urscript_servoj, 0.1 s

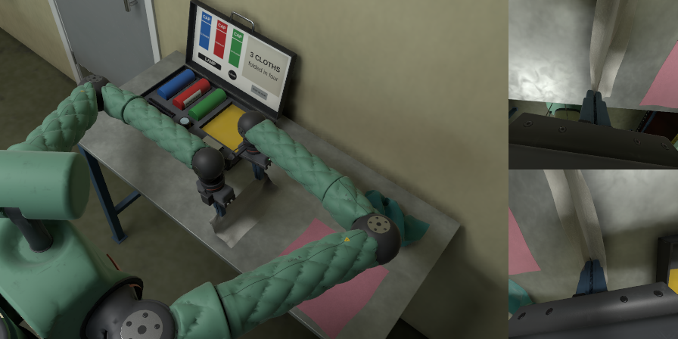R joints 90 28 -98 106 85 -92 -101, 714 -20 88, 0 -18 -98, 0 98 -18, 2. L joints 73 34 -83 130 75 -87 94, 531 -21 88, 1 -19 -98, 0 -98 19, 2. Torso joints 668. Base. Camera -34 -569 1317, 49 37 -79, 64 -77 3
servoj([1.5637, 0.4804, -1.7097, 1.8444, 1.4842, -1.6116, -1.7703]) # right
rq_move(250) # right
servoj([1.2684, 0.5958, -1.4409, 2.2735, 1.3176, -1.5131, 1.6466]) # left
rq_move(250) # left
set_torso([0.668])
set_base([0.000, 0.000, 0.0000])

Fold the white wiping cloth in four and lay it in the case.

servoj([1.5564, 0.4288, -1.7324, 1.8122, 1.4675, -1.6310, -1.7478]) # right
rq_move(244) # right
servoj([1.2298, 0.6547, -1.4373, 2.2900, 1.2935, -1.4578, 1.6030]) # left
rq_move(244) # left
set_base([0.000, 0.000, -0.0002])
